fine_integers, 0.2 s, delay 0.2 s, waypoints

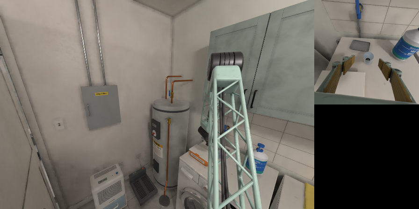R 380 -764 136, -2 -70 -71, -100 7 -4, 100. Base. Camera 55 155 775, 78 -57 -28, -59 -81 0
37998,-76383,13602,16856,-18384,7338,9987,0,0,0

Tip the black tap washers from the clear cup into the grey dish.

37865,-76904,12202,15558,-18266,7142,9985,44,0,1
